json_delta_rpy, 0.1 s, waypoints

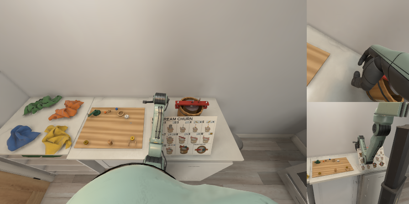R 597 -321 169, 2 -3 -100, 81 -59 3, 13, tips 22 34 129, 23 79 130, 8 53 89, -13 48 79. Base. Head -25 49. Camera 101 -34 872, 60 -28 -75, -43 -90 0

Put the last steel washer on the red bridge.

{"arm": {"position": {"x": 23.8, "y": 98.9, "z": -26.1}, "rotation": {"roll": 0.7, "pitch": 0.3, "yaw": -0.1}, "grip": 0.12, "thumb": {"thumb_x": 0.1, "thumb_y": -0.6, "thumb_z": 0.0}, "index": {"index_x": 0.0, "index_y": 0.0, "index_z": -0.1}, "middle": {"middle_x": 0.0, "middle_y": 0.0, "middle_z": -0.6}, "ring": {"ring_x": 0.0, "ring_y": 0.1, "ring_z": -0.6}}, "base": {"forward": 0.7, "left": 0.0, "turn_left": 0.0}, "head": {"pan": 0.9, "tilt": 0.0}}
